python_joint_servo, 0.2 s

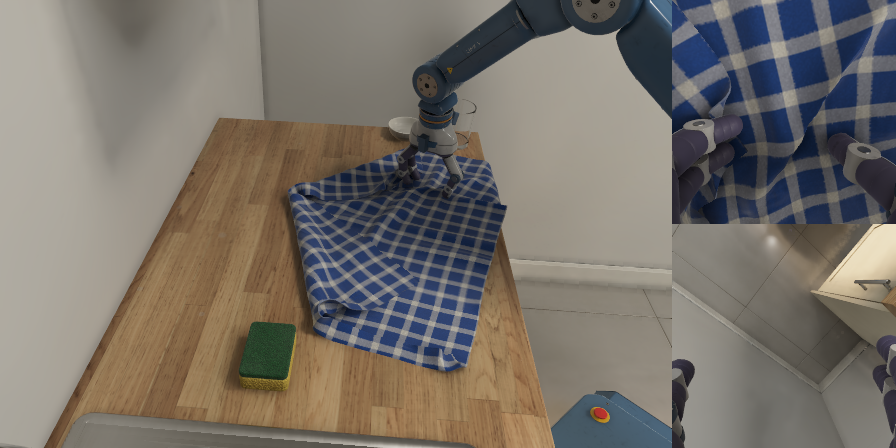R joints 112 4 4 3 -108 -91, 693 -256 228, -2 7 -100, 5 100 7, 126, tips 0 -75 146, 12 74 147, -12 74 147. L joints 134 10 87 0 -44 2, 604 259 18, 5 -11 -99, -98 -17 -2, 64, tips 0 41 145, 12 -37 146, -12 -44 146. Torso joints 706. Camera -14 1048 646, 60 -53 -60, -65 -76 2
right.servo_j([1.951, 0.074, 0.070, 0.046, -1.888, -1.582])
right.gripper.move(0.126)
right.move_thumb(0.000, -0.075, 0.146)
right.move_index(0.012, 0.074, 0.147)
right.move_middle(-0.012, 0.074, 0.147)
left.servo_j([2.338, 0.167, 1.522, 0.008, -0.760, 0.043])
left.gripper.move(0.064)
left.move_thumb(0.000, 0.041, 0.145)
left.move_index(0.012, -0.037, 0.146)
left.move_middle(-0.012, -0.044, 0.146)
torso.move(0.706)

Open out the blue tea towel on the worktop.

right.servo_j([1.979, 0.074, 0.126, 0.044, -1.860, -1.582])
left.servo_j([2.326, 0.168, 1.504, 0.011, -0.767, 0.038])
left.gripper.move(0.058)
left.move_thumb(0.000, 0.038, 0.145)
left.move_index(0.012, -0.035, 0.147)
left.move_middle(-0.012, -0.041, 0.146)
